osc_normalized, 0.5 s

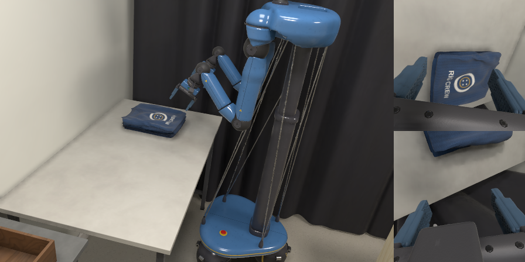R 454 -245 270, 47 2 -88, 88 4 47, 94. L 433 155 270, 47 3 -88, 88 5 47, 94. Base. Camera -85 1723 945, 22 -86 -45, -95 -30 10

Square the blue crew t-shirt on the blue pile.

done
